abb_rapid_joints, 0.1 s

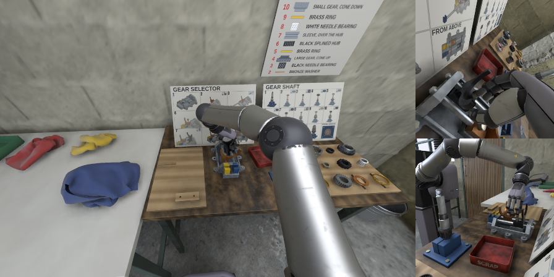R joints 121 5 38 64 -66 -93 131, 574 -129 81, 0 0 -100, -6 -100 0, 26, tips 12 20 104, 18 58 105, 4 59 105, -11 59 102. Torso joints 659. Base. Camera 134 -7 519, 75 -6 -66, -7 -100 0
MoveAbsJ [121.4,5.4,37.6,63.9,-66.0,-93.0,130.8], vmax, fine, tool0;
g_MoveTo 26.0;
Set_thumb [12.5,19.8,104.1];
Set_index [18.1,57.9,104.7];
Set_middle [3.6,58.8,104.8];
Set_ring [-10.7,59.4,101.8];
Set_torso [658.6];
Set_base [0.0,0.0,0.0];

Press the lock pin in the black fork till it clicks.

MoveAbsJ [119.6,5.4,37.6,63.9,-66.6,-92.1,131.6], vmax, fine, tool0;
g_MoveTo 27.0;
Set_thumb [12.6,19.5,104.2];
Set_index [17.9,59.3,105.0];
Set_middle [3.7,58.9,104.8];
Set_ring [-10.8,60.0,101.8];
Set_base [-0.1,0.1,0.0];
